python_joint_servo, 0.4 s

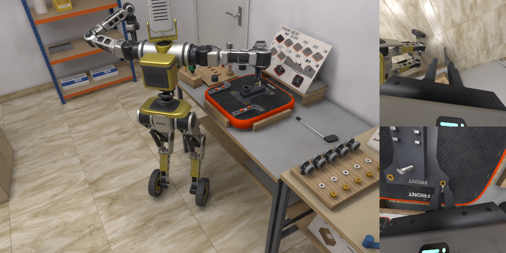R joints 93 88 -105 101 -92 78 38, 357 -476 121, 0 0 -100, 42 91 0, 10. L joints 99 78 -69 121 108 -114 -33, 317 332 332, 0 0 -100, 98 18 0, 26. Torso joints 392. Base. Camera -1406 -651 1127, 73 28 -62, 30 -95 -7
right.servo_j([1.620, 1.543, -1.838, 1.764, -1.614, 1.354, 0.656])
right.gripper.move(0.010)
left.servo_j([1.732, 1.365, -1.202, 2.115, 1.890, -1.997, -0.569])
left.gripper.move(0.026)
torso.move(0.392)
base.move(0.000, 0.000, 0.000)

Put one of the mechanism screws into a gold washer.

right.servo_j([1.578, 1.527, -1.861, 1.750, -1.625, 1.291, 0.661])
right.gripper.move(0.000)
